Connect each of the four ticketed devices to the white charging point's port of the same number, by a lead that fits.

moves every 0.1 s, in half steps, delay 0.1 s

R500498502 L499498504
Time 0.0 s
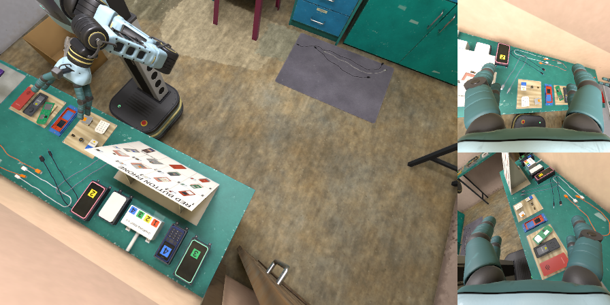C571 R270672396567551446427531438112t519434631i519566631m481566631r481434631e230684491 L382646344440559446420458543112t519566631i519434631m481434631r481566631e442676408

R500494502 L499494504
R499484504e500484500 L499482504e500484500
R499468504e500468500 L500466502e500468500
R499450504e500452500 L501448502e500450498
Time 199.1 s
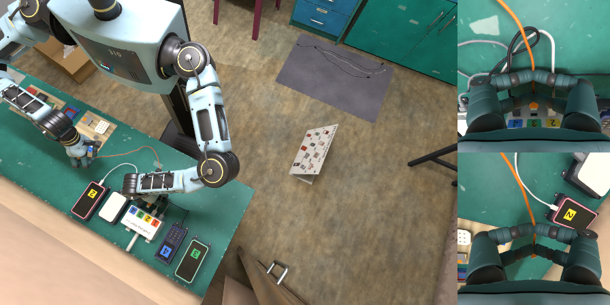C571 R371711320499598478495478403000t519494608i519507609m481506608r481494608e312644378 L429734288502600501587499451000t519505610i519493610m481494606r481506607e497646293

L495498488
L494504490
L496506491
L496506491
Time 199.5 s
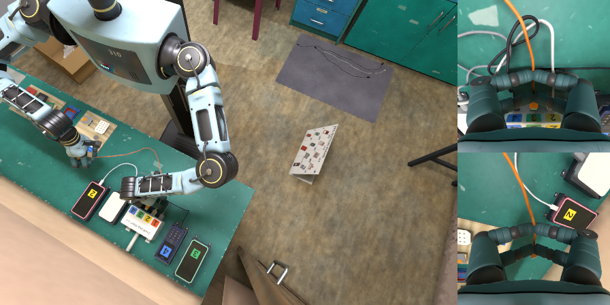C571 R371711319498598478495478403000t519494608i519507609m481506608r481494608e312644378 L428734286502600502587499451000t519505610i519493610m481494606r481506607e496646293

L496506493
hold
L497502497
L499498498i500512490m500506495r500494495
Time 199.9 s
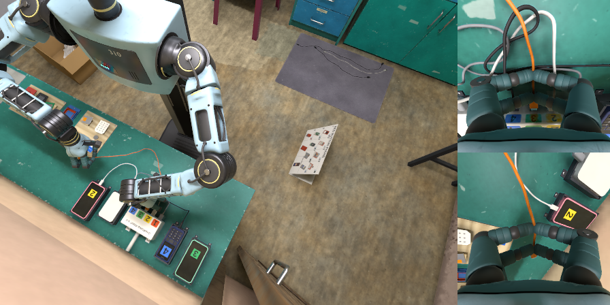C571 R371711320498598478495478403000t519494608i519507609m481506608r481494608e312644378 L427735284502600502587499451000t519505610i519493610m481494606r481506607e495647293

L499496496t500490492i500514489m500508494r500492494
Lt500489491i500516487m500509492r500491492
Lt500488489i500517484m500511490r500489490
L499498498t500487488i500519482m500513488r500487488
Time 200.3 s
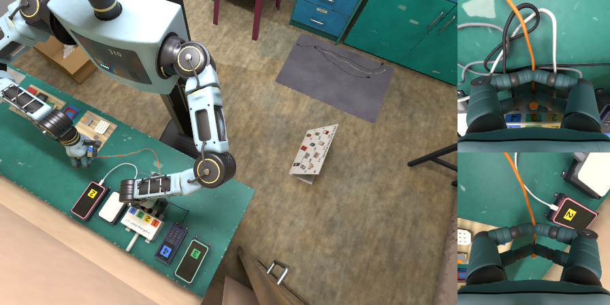C571 R371711320498598478495478403000t519494608i519507609m481506608r481494608e312644378 L427735284502600502587499451000t519505610i519493610m481494607r481506607e494647293

Lt500486487i500520480m500514487r500486487
hold
hold
L497498495
L494498490
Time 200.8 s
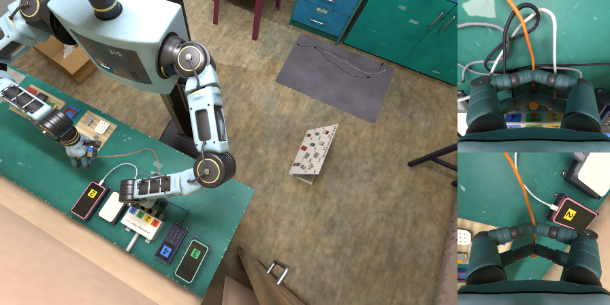C571 R371711320498598478495478403000t519494608i519507609m481506608r481494608e312644378 L427735284502600502587499451000t519504610i519493610m481494607r481506607e494647293

L492498484
L489498479
L489498477
L491498479
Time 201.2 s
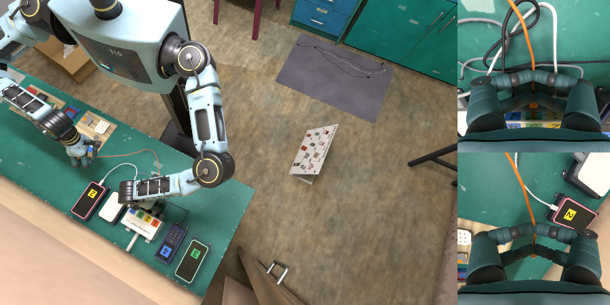C571 R371711320498598478495478403000t519494608i519507609m481506608r481494608e312644378 L426735283502600502587499451000t519504610i519493610m481494607r481506607e493647292

L491496479r500486486
hold
hold
hold
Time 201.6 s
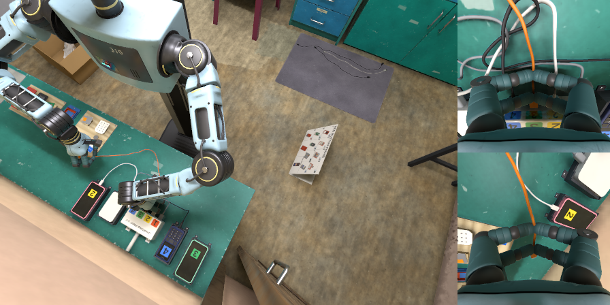C571 R371711320498598478495478403000t519494608i519507609m481506608r481494608e312644377 L426735283502600502587499451000t519504610i519493610m481494607r481506607e493647293

L493496486
L496496491
L500496498
L503496505
L503496505
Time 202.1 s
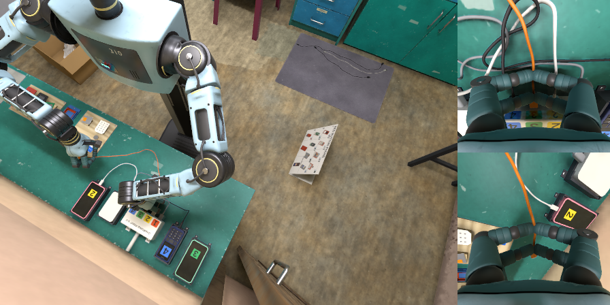C571 R371711320498598478495478403000t519494608i519507609m481506608r481494608e312644378 L426735283502600502587499451000t519504610i519493610m481494607r481506607e493647292

hold
L501496502
L500498500
L500498500t500487488i500519482m500513488r500487488
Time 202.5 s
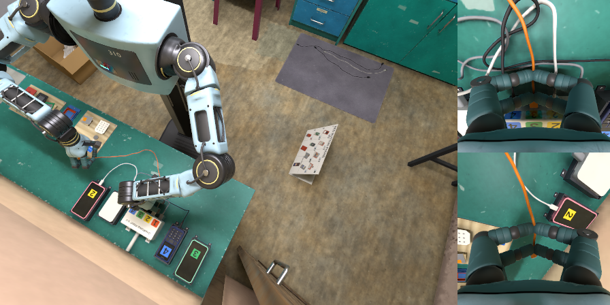C571 R371711319499598478495478403000t519494608i519507609m481506608r481494608e312644378 L426735283502600502587499451000t519504610i519493610m481494607r481506607e494647292

Lt500486487i500520480m500514487r500486486
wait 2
Lt500488489i500518483m500512489r500488488
Lt500499495i500506492m500502496r500498496
Lt500513499i500491498m500489501r500511501
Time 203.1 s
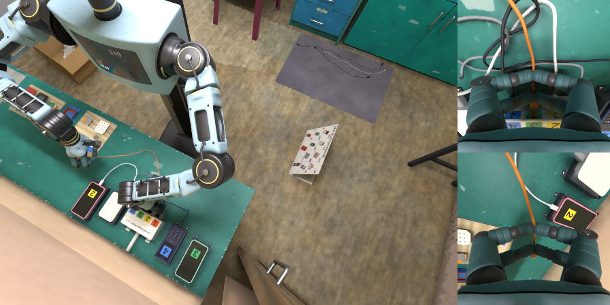C571 R371711320498598478495478403000t519494608i519507609m481506608r481494608e312644378 L426735283502600502587499451000t519505610i519493610m481494607r481506607e494647293

Lt500516499i500485499m500484502r500516502
Lt500516501i500483501m500483503r500518503
Lt500509501i500489502m500490502r500511502
Lm500496501r500504501
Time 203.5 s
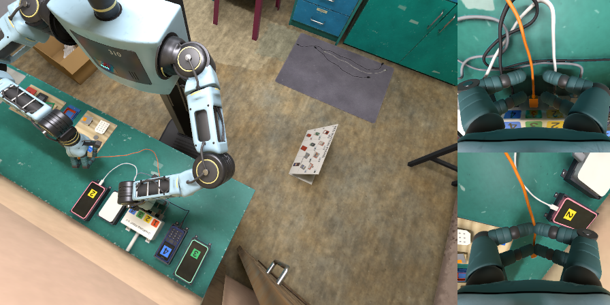C571 R371711319498598478495478403000t519494608i519507609m481506608r481494608e312644378 L426735283502600502587499451024t519521609i519481608m481480608r481521609e494647293

hold
R501502502502498500500 L502498500
R503506505503492503500 L502494500
R507520514507480504500 L501482502
R510538525515464506500e506502485 L501468502
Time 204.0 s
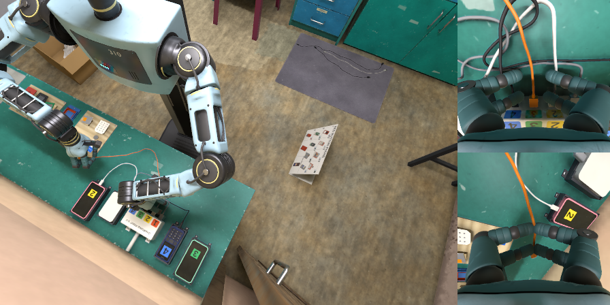C571 R371712320498598479496479402000t519494608i519507609m481506608r481494608e312645377 L426734283502600502587499451028t519523609i519478609m481478609r481522609e494647292

R514556536523448506500 L499456512497506503500t500499500e512478495
R517568541527436507500 L494450532494514509500e520472495
R519574542526438504500t500507495i500489492m500491493r500509493 L490454559488530514500e527476498
R520576538522448501500t500508494i500487490m500489491r500511491 L484460593481546520500
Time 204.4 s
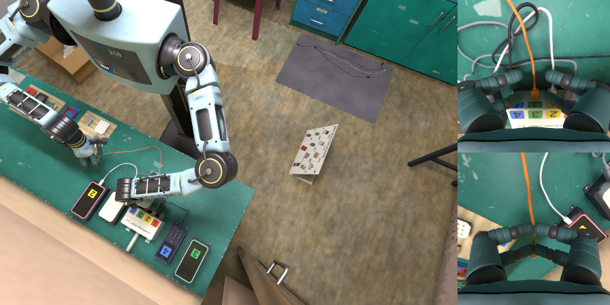C571 R373720324499599489521490403000t519494608i519507609m481506608r481494608e314646374 L426728284500600500586500449028t519522609i519478609m481478609r481522609e496644292

R523578532516464500500t500510492i500485488m500487489r500513489 L478464614475558525500
R528578527508478500500t500511491i500484486m500486487r500514487 L477470622471562526500
R527570523t500512490i500483484m500484485r500516485 L480476606474554522500
R525552516t500512489i500482483m500483484r500517484 L485482579480538516500
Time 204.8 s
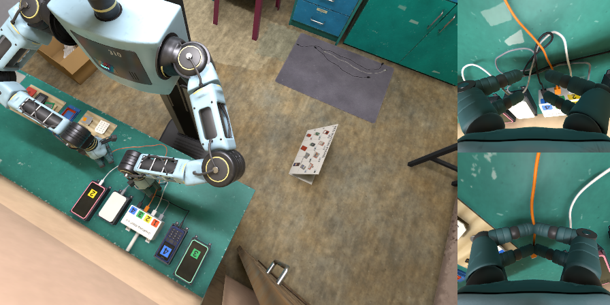C571 R376733330500600500544500410000t519495608i519506608m481506608r481494608e318650371 L423722300487599489568501427028t519522609i519478609m481478609r481522609e501642293

R516532510 L491488547487522509500
hold
R505506503t500510492i500486487m500486488r500514488
Rt500507494i500489491m500490492r500510492 L501500504500502500500
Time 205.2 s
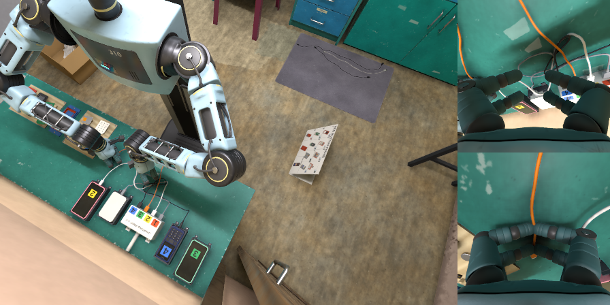C571 R379740332499600500546500411000t519495608i519506608m481506608r481494608e321654370 L420720309477596483554498416028t519522609i519478609m481478609r481522609e501644293

R501500502t500507495i500490492r500509493
hold
R500498502t500506496i500491493m500492494r500507494
hold
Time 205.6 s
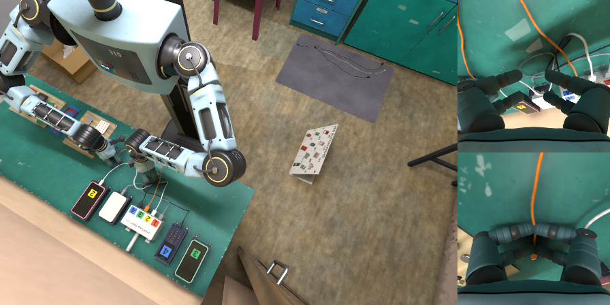C571 R380740332500600500546500411000t519495609i519506609m481506608r481494608e321655370 L420720310477596483553498416028t519522609i519478609m481478609r481522609e501644293

hold
hold
Rr500508494
hold
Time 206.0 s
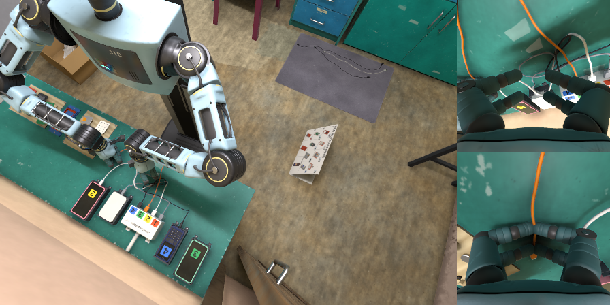C571 R380740332500600500546500411000t519495609i519506609m481506608r481494608e321655370 L420720310477596483554498416028t519522609i519478609m481478609r481522609e501644293

hold
hold
hold
hold
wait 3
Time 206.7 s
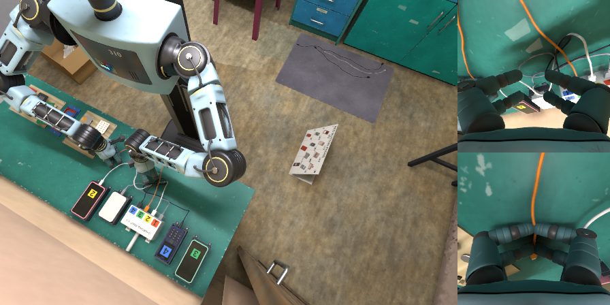C571 R380740332500600500546500411000t519495609i519506609m481506608r481494608e321655370 L420720310477596483554498416028t519522609i519478609m481478609r481522609e501644293

hold
hold
hold
hold
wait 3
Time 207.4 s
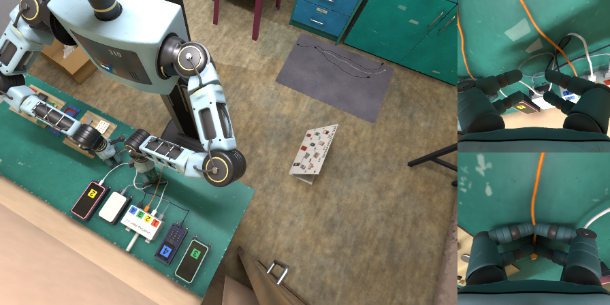C571 R380740332500600500546500411000t519495609i519506609m481506608r481494608e321655370 L420720310477596483554498416028t519522609i519478609m481478609r481522609e501644293

hold
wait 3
Lt500499500i500501500m500501500r500499500
Rt500504496i500493494m500494495r500505495 Lt500495500i500505500m500505500r500495500
Rt500496499i500502498m500502499r500498499
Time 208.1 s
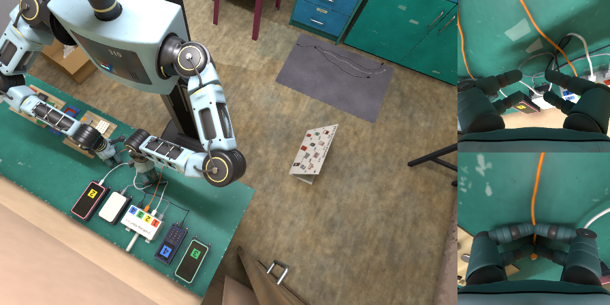C571 R380740332500600500546500411000t519495609i519506609m481506608r481494608e321655370 L420720310477596483554498416027t519521609i519478609m481478609r481522609e501644293

Rt500489500i500511500m500511501r500489501 Lt500496500i500505500m500505500r500495500
Rt500488500i500513500m500513501r500487501 Lt500498498i500503498m500503498r500497498
Rt500488501i500513501m500512502r500486502 Lt500495496i500508495m500508495r500492495
Rt500494501i500507501r500493501 Lt500499500i500501500m500501500r500499500
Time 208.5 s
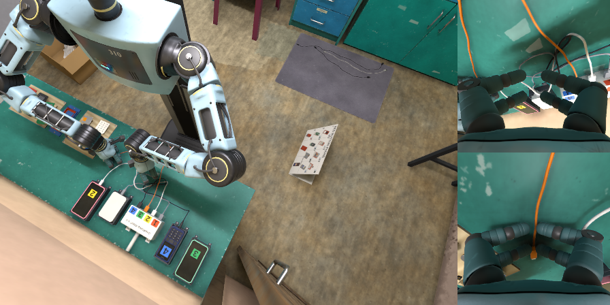C571 R380740332500600500546500411012t519486609i519513609m481513609r481487608e321655370 L420720310477596483554498416017t519517609i519483609m481483609r481517609e501644293

Rt500498500i500503500m500503500
hold
R501498502i500499500 Lt500501501
R501494502r500501500 Lm500499501
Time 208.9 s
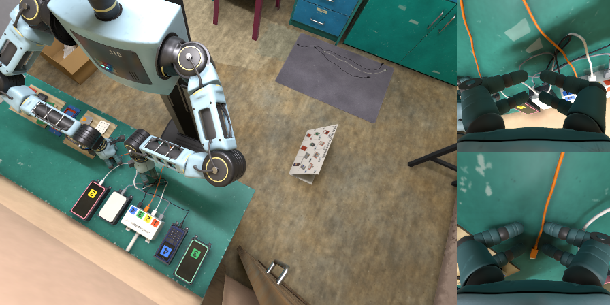C571 R380740332500600500546500411024t519480609i519520609m481520609r481480609e321655370 L420720310477596483554498416014t519515609i519485608m481485608r481515608e501644293

R500482502
R500468500
R500456502 L495500505500500502500
R497448503 L487502509
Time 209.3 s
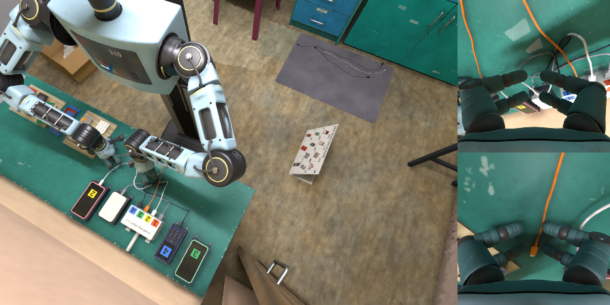C571 R380738332500600500546500411023t519480609i519519609m481520609r481481609e320654370 L420720310477596483554498416015t519516609i519484609m481484609r481516609e501644293

R484450508493494502500 L468508521500502508500
R461458517486486505500 L443516538499506512500
R428474532475474510500e450456570 L417522554501508515500
R396488547465462516500 L400524566501508515500
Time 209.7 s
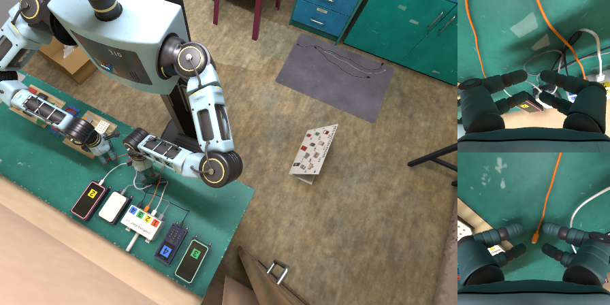C571 R377730333499600497549498413023t519480609i519519609m481520609r481481609e316650373 L416721312474595483553500415015t519516609i519484609m481484609r481516609e497646293

R375498558469454519500 L390524572506508501500
R363500563482450516500 L387524577513508481500
R360500567503448511500 L391520574517508463500
R360498567524448502500 L400516572522508452500
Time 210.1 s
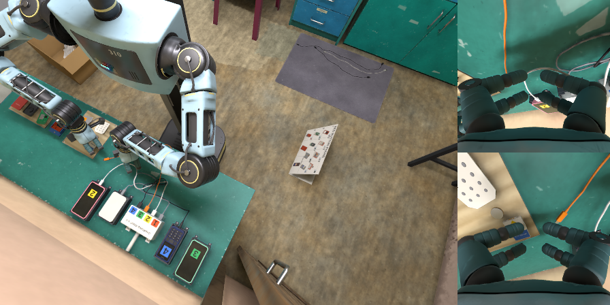C571 R359729340493598479568489427023t519480609i519519609m481520609r481481609e307641393 L399726323472595487549502413015t519516609i519484609m481484609r481516609e479654294

R376500560536454496500 L422508559519506455500
R399504550535462492500 L446504545516504469500e399500543
R432508535527474492500 L471500526509502482500
R462510520517484496500
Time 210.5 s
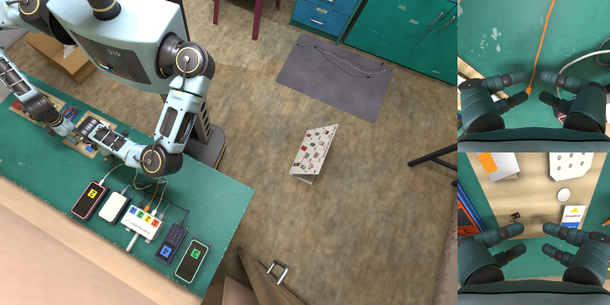C571 R337729351498600492585498447023t519480609i519519609m481520609r481481609e305632409 L385729333497600498546500411015t519516609i519484609m481484609r481516609e455656302

R486508509
hold
R500502502
hold
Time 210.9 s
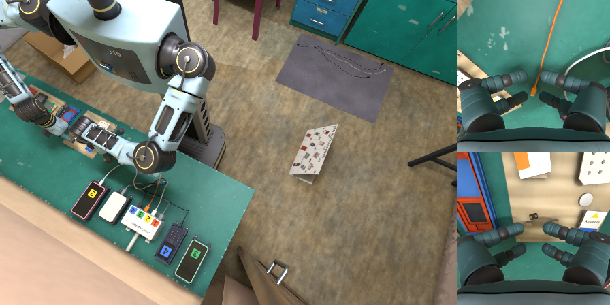C571 R332731353500600500588500453023t519480609i519519609m481520609r481481609e305632410 L384729334500600500546500411015t519516609i519484609m481484609r481516609e451655304

hold
hold
L499506498500506500500
L496514491500514500500
